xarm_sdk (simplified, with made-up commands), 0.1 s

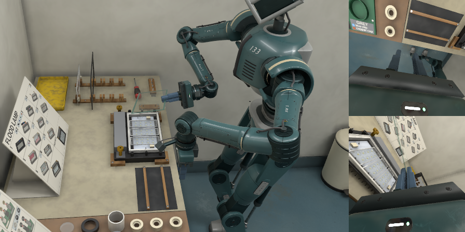R 416 -103 179, 98 13 -14, 17 -27 95, 4. L 403 337 178, 1 0 -100, -1 -100 0, 32. Base. Camera 610 1291 1124, -14 -79 -59, -99 12 7
right.set_servo_cartesian([415.7, -103.2, 179.0, 98.6, -16.5, 95.0])
right.set_gripper_position(27)
left.set_servo_cartesian([402.8, 337.2, 177.7, 179.9, -0.4, -0.4])
left.set_gripper_position(247)
base.move(0.0, 0.0, 0.0)

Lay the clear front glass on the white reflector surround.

right.set_servo_cartesian([407.0, -74.8, 144.4, 92.9, -4.1, 102.7])
right.set_gripper_position(2)
left.set_servo_cartesian([402.6, 337.3, 177.7, 179.9, -0.4, -0.4])
